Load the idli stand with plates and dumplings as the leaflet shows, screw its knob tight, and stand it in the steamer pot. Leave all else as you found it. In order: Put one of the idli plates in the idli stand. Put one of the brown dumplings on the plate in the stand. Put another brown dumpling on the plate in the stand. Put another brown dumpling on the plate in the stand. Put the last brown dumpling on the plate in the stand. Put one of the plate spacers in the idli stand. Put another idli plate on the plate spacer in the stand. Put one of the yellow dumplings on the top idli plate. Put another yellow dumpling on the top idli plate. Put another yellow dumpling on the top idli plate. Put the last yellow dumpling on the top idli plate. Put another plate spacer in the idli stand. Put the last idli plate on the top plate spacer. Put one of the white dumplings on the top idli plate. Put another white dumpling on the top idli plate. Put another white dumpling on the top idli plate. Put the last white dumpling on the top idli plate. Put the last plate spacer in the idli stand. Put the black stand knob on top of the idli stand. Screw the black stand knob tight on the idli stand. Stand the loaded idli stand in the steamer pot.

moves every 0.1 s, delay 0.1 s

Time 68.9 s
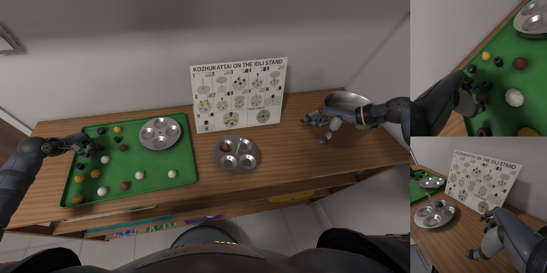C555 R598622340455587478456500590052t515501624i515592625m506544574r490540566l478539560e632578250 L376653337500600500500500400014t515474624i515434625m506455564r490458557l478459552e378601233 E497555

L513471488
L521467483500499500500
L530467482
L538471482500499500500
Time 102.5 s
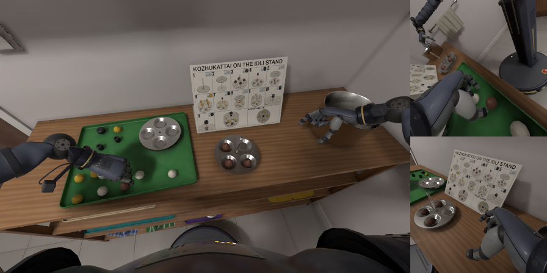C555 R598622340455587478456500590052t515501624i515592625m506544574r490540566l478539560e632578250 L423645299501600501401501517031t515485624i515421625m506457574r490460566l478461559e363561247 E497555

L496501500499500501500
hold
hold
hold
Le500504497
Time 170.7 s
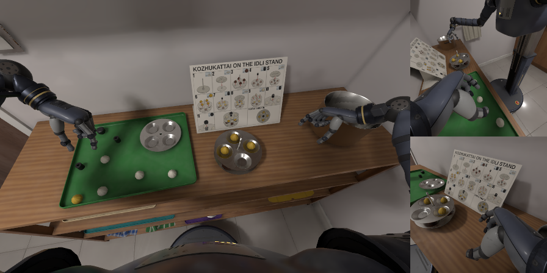C555 R598622340455587478456500590052t515501625i515592626m506544574r490540566l479539560e623595252 L412599310505587451400502494032t515486625i515421626m506456574r490460566l478461559e366560259 E497555

hold
hold
L500500500
hold
L497505497501501500500
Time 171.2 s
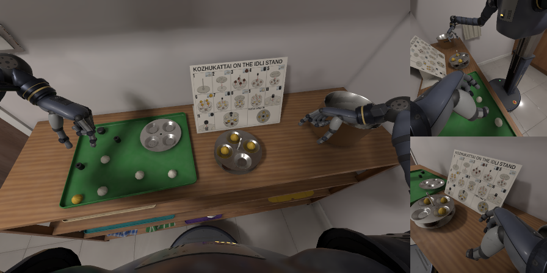C555 R598622340455587478456500590052t515501625i515592626m506544574r490540566l479539560e623596252 L412597310503587450400500493032t515486625i515421626m506456574r490460566l478461559e366560260 E497555

L491515493504501500500
L485524487507501500500
L479531483509501500500
L476536481511501501500
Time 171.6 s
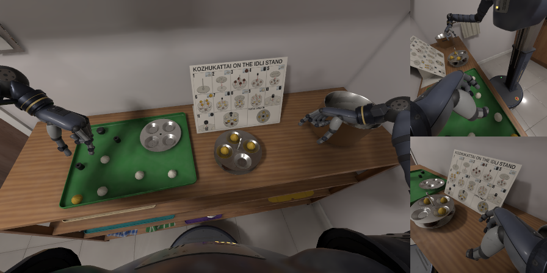C555 R598622340455587478456500590052t515501625i515592626m506544574r490540566l479539560e623596252 L406607305502591458400500495032t515486625i515421626m506456574r490460566l478461559e364560252 E497555

L475539480513501501500
L475539479514502500500
L476539479515502500500
L476539480514502501500
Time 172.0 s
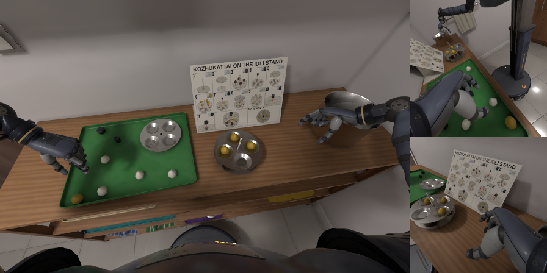C555 R598622340455587478456500590052t515501625i515592626m506544574r490540566l479539560e623596252 L396623298501597475400500497032t515486625i515421626m506456574r490460566l478461559e361557240 E497555

L476537480513502500500
L478534482512501500500
L481529485509501500500
L485524488507501500500
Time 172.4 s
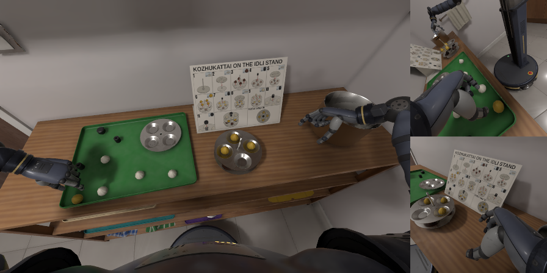C555 R598622340455587478456500590052t515501625i515592626m506544574r490540566l479539560e623596252 L386639291500600494400500499032t515486625i515421626m506456574r490460566l478461559e361552231 E497555

L489519491505501500500
L493512494503500500500
hold
hold
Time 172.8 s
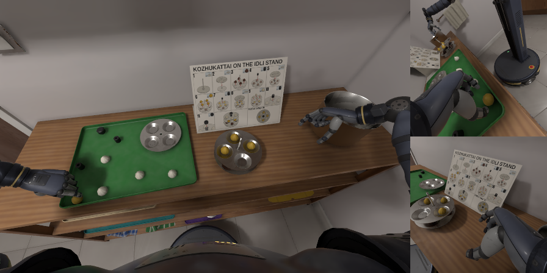C555 R598622340455587478456500590052t515501625i515592626m506544574r490540566l479539560e623596252 L382646287500600500400500500032t515486625i515421626m506456574r490460566l478461559e361551229 E497555

hold
L500500500
L500501500t500496500i500505500
L500508500t500495500
L500515500t500495500i500506500
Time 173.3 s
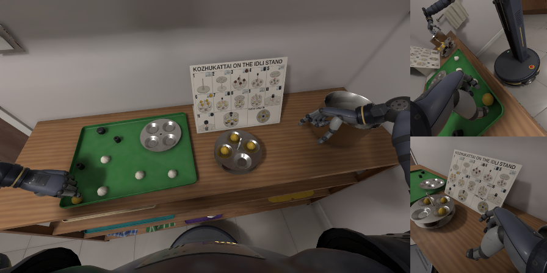C555 R598622340455587478456500590052t515501625i515592626m506544574r490540566l479539560e623596252 L382647288500600500400500500027t515483625i515424626m506456574r490460566l478461559e361552230 E497555

L500517500t500495500i500506500
L500517500t500495500i500506500
L500513499500501501500t500495500i500506500
L500508500t500495500i500506500
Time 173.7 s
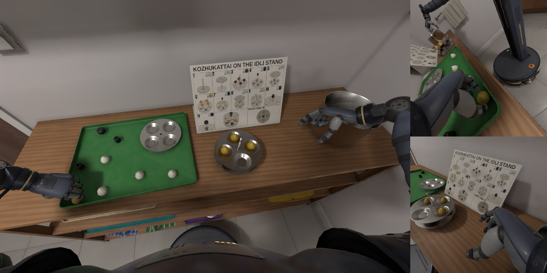C555 R598622340455587478456500590052t515501625i515592626m506544574r490540566l479539560e623596252 L382654287500600500400500500019t515478625i515430626m506456574r490460566l478461559e361555232 E497555

L501504500t500498500i500502500
Lt500495499i501506499m500500499r500500499
Lt500492498i501509498m500500497r500500497l501500497
hold
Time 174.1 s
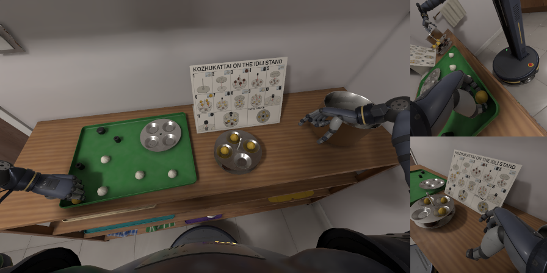C555 R598622340455587478456500590052t515501625i515592626m506544574r490540566l479539560e623596252 L382655288500600500400500501017t515477625i515432626m506456573r490460565l478461559e361556233 E497555

Lt501491498i501510498m500500497r500500497
Li501509498m500500497r500500497l501500498
L500499500m500500497l501499498
L503491501m500500497r500500497l500500498
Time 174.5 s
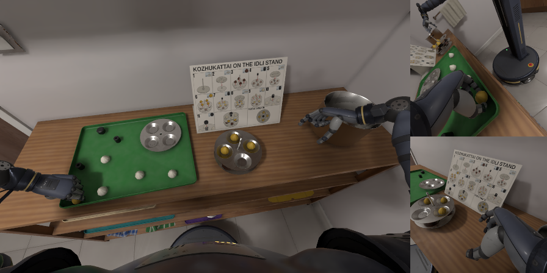C555 R598622340455587478456500590052t515501625i515592626m506544574r490540566l479539560e623596252 L382655287500600500400500501015t515475624i515434626m506456569r490460562l479461556e361556233 E497555

L508480502m500500497l500500498
L518473503500502500500
L528470505500505500500m500499498r500499498l500499499
L537471507500506500500
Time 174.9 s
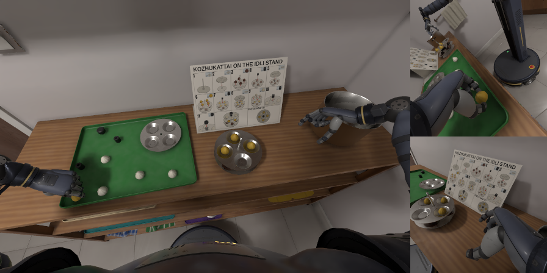C555 R598622340455587478456500590052t515501625i515592626m506544574r490540566l479539560e623596253 L390645289500600500400500504014t515475624i516435626m506456566r490460559l479460553e361552230 E497555

L542473509500506500500
L545477510500507499500m500500499r500498499l500499499
L547480510500508499500
L548483509500508500500
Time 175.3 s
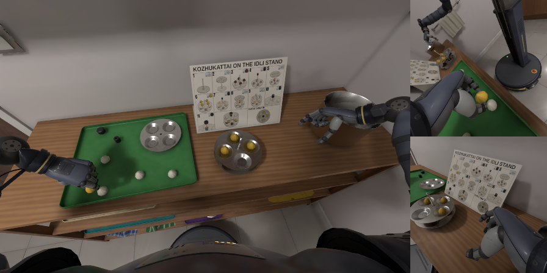C555 R598622340455587478456500590052t515501625i515592626m506544574r490540566l479539560e623596252 L407635292500600500401500513014t515475624i516435626m506455565r490458557l478459552e361553231 E497555

L549484510500508500500e502515525
L549486510500508499500e505517531
L549487510500508499500e507518534
L550489509500508500500e510519538
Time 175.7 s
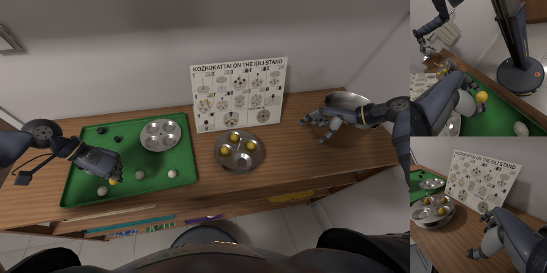C555 R598622340455587478456500590052t515501625i515592626m506544574r490540566l479539560e623595252 L431628297500600500404500527014t515474624i516435626m506455564r490458557l478459552e363562246 E497555

L550490510500508500500e514518543
L550491510500507499500
L551492510500507499500
L551493510500508500500
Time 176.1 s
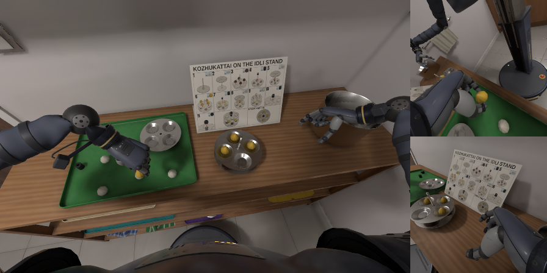C555 R598622340455587478456500590052t515501625i515592626m506544574r490540566l479539560e623595252 L451624301500600500407500537014t515474624i516435626m506455564r490458557l478459552e368567261 E497555

L551495510500507500500
L551496510500506499500
L551497510501506499500e538508541
L550498510501505500500e540505538
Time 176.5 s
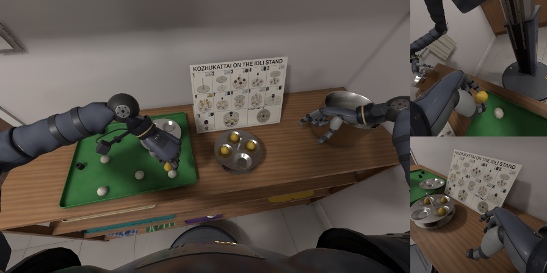C555 R598622340455587478456500590052t515501625i515592626m506544574r490540566l479539560e623595252 L474622306500600500412500547014t515474624i516435626m506455564r490458557l478459552e382575281 E497555

L550499510500503500500e542505534
L551501509
L551502510
L550504510
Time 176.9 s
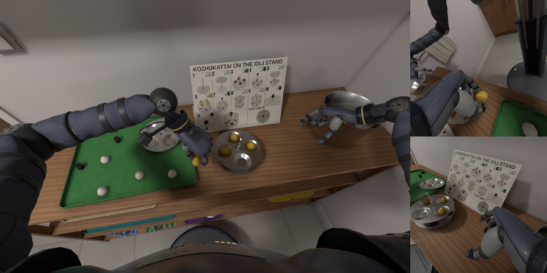C555 R598622340455587478456500590052t515501625i515592626m506544574r490540566l479539560e623595252 L496622310500600499414500550014t515474624i516435626m506455564r490458557l478459552e401577297 E497555

L550506510
L550509510
L549512509501500499500e546503512
L544516508
